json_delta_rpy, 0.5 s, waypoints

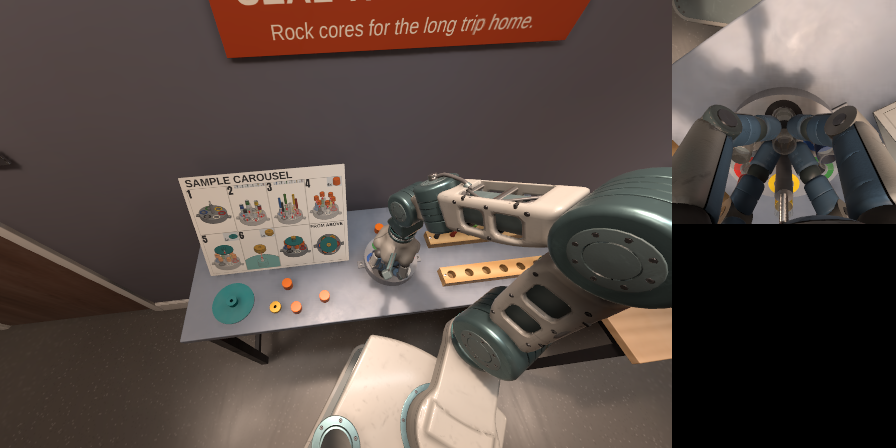R 339 230 81, 0 0 -100, 60 80 0, 16, tips 0 -17 157, 17 0 158, 0 18 157, -18 0 157. Base. Head 31 55. Camera 2 200 714, 49 29 -82, 51 -86 0

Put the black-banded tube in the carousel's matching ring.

{"arm": {"position": {"x": 0.0, "y": 0.1, "z": -7.1}, "rotation": {"roll": -0.3, "pitch": 0.1, "yaw": 0.2}, "grip": 0.01, "thumb": {"thumb_x": 0.0, "thumb_y": 7.2, "thumb_z": -3.2}, "index": {"index_x": -16.0, "index_y": 1.0, "index_z": -8.0}, "middle": {"middle_x": 0.0, "middle_y": -14.8, "middle_z": -7.4}, "ring": {"ring_x": 16.0, "ring_y": 1.0, "ring_z": -8.0}}, "head": {"pan": -0.4, "tilt": 0.0}}
